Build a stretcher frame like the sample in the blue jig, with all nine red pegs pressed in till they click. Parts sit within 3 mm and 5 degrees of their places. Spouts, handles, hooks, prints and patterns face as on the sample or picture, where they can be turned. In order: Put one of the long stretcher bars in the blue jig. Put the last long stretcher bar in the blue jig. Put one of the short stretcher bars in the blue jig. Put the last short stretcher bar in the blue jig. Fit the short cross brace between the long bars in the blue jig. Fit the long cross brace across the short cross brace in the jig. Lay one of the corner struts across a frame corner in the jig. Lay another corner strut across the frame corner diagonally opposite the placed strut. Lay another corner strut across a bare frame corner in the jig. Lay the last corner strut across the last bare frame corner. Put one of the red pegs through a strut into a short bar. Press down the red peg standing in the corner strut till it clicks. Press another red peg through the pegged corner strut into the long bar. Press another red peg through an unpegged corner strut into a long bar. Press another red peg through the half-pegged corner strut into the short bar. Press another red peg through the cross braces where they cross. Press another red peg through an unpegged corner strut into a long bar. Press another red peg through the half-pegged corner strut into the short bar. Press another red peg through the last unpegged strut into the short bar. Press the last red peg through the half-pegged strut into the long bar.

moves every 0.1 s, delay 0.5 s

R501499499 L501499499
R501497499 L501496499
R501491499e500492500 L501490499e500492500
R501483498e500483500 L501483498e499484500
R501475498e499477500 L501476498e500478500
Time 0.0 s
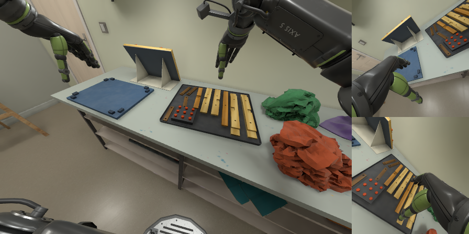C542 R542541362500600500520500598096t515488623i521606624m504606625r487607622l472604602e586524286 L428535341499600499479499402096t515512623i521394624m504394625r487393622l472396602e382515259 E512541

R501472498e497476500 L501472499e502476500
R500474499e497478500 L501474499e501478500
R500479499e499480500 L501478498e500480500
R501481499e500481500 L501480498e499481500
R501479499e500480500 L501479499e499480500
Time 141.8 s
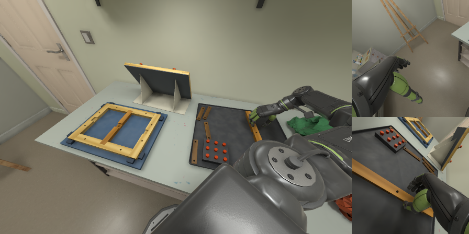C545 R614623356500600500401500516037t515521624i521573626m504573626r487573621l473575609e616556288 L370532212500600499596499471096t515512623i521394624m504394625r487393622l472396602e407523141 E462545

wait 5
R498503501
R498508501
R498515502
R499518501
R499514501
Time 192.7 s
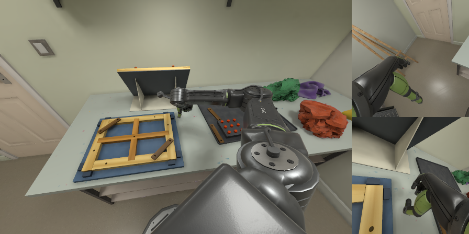C545 R512623377499600500544500590019t517523606i517571607m506544574r490540566l479540559e574567336 L370533212501600499596499471096t515512623i521394624m504394625r487393622l472396602e408523141 E462545

R549505509500519500500
R545508508500517500500
R540510507500515500500
R532510506500512499500
R525508505500510499500
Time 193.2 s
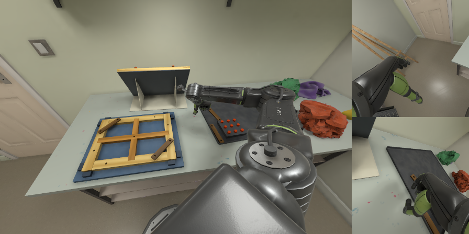C545 R538623382499600500572500569019t517523606i517571607m506544574r490540566l479540559e586563329 L370533212501600499596499471096t515512623i521394624m504394625r487393622l472396602e407523141 E462545

R518506503500507500500
R513504502500505500500
R508502501500503500500
R504501501500502500500
hold
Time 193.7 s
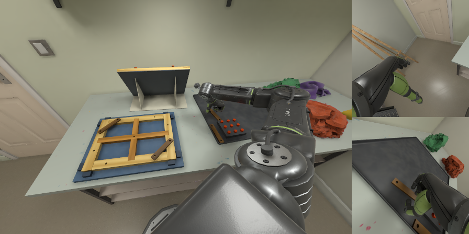C545 R559628386500600500589500546019t517523606i517571607m506544574r490540566l479540559e592561325 L370532212500600499596499471096t515512623i521394624m504394625r487393622l472396602e407523141 E462545

hold
hold
hold
hold
R498500500
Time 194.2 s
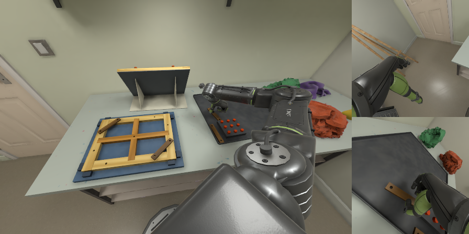C545 R565630387499600500592501540019t517523606i517571607m506544574r490540566l479540559e593560324 L370533212500600499596499471096t515512623i521394624m504394625r487393622l472396602e407523141 E462545

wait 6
R499503500
R499507500
R499513501
R499516501
R498513500
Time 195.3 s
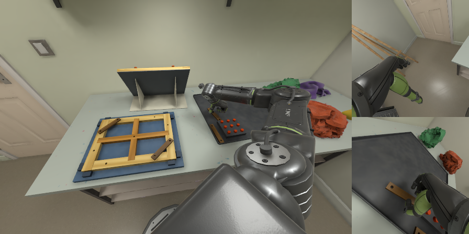C545 R564630387499600500592501540019t517523606i517571607m506544574r490540566l479540559e593561324 L370533212500600499596499471096t515512623i521394624m504394625r487393622l472396602e407523141 E462545

R499508500t500505500i500495500
R500503500
R500501500
Ri500496501
Rt500501500i500496501
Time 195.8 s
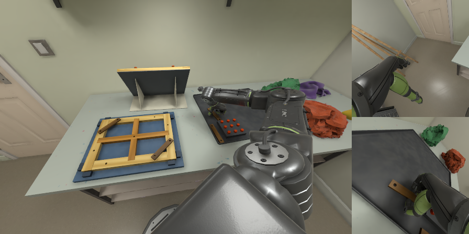C545 R564636387499600499592501540019t517523606i517571607m506544574r490540566l479540559e592563325 L370533212500600499596499471096t515512623i521394624m504394625r487393622l472396602e407523141 E462545

Rt500502500i500496500
R499501500500500500500t500500499i500499499
Rt500502499i500498499m500500498r500500498l500500498
Rt501504498i501496498m500500497r500500497
Rm500500497l501500497
Rt501504499i501494499m500500497r500500497
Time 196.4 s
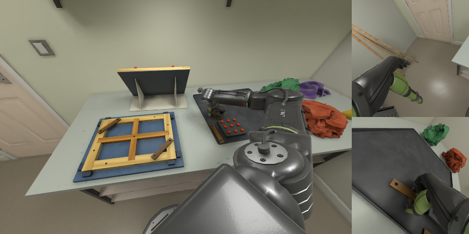C545 R564638388500600500592500540011t517528606i518565608m506544574r490540566l479540559e591563326 L370533212501600499596499471096t515512623i521394624m504394625r487393622l472396602e407523141 E462545

Rt500504499m500500497r500500497l501501498
R499495500m500500497l500500498
R499488499m500500497r500500497l500500498
R496477499
R489470498500499500500m500500497r500501497l500501498
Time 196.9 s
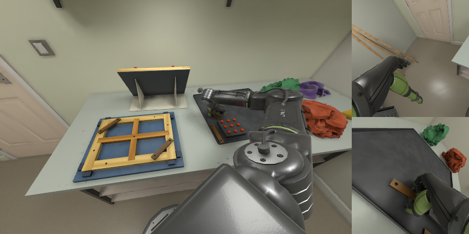C545 R564638388500600500592500539010t518529606i518564607m506544572r490540563l479540557e591563326 L370533212501600499596499471096t515512623i521394624m504394625r487393622l472396602e407523141 E462545

R473471494500495500500e497493504
R459476490500492500500m500500497r500501498l500501498
R450483488500491500500
R447490487500491500500i501494497m500501498r499501499l500501499
R446495487500491500500
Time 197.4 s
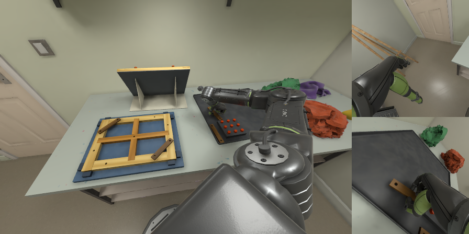C545 R563633387500600500592500540010t518529607i518564608m506544567r490540560l479540554e592562325 L370532212500600499596499471096t515512623i521394624m504394625r487393622l472396602e407523140 E462545

R446498487500491500500
R446500487500491500500r500501499
R447500487499491500500
R447499487499490500500
R447499487500490500500e461506513
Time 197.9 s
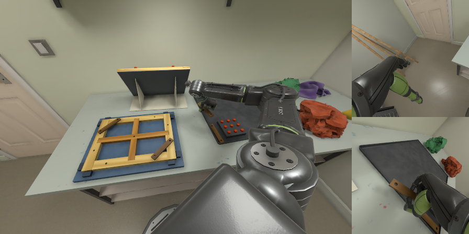C545 R543622382500600500586500551010t518529607i518564608m506544563r490541557l478541552e586562330 L370532212500600499596499471096t515512623i521394624m504394625r487393622l472396602e407523141 E462545

R447500487500490500500e460505511
R448501487500491501500e459498510
R452502487500492501500e460490509
R458502489500492501500e465492506
R467502492500494500500e471498503
